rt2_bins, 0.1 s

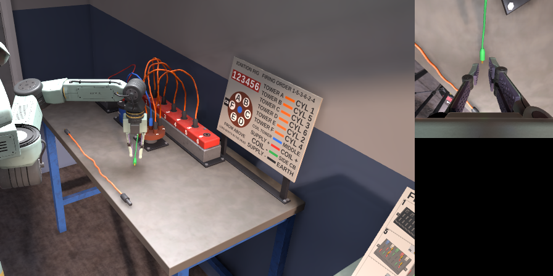R 637 150 63, 0 0 -100, 92 -40 0, 20. Base. Camera 126 -1114 909, 47 73 -50, 86 -51 7

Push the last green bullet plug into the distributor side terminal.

0 128 128 127 128 128 128 213 128 128 128
